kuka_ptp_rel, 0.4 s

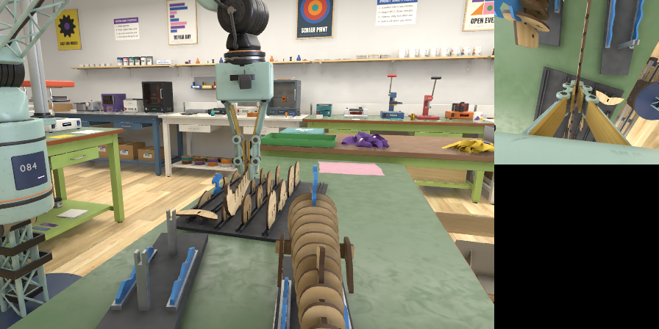R joints 9 55 74 3 51 71, 976 -132 181, 1 4 -100, -99 -15 -2, 5. Torso joints 150. Camera 1201 -857 363, -29 93 -22, 95 30 0

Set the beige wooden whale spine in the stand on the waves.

PTP_REL {A1 6.25, A2 -2.20, A3 4.25, A4 -1.48, A5 -2.07, A6 -9.49}
GRIP(0.0)
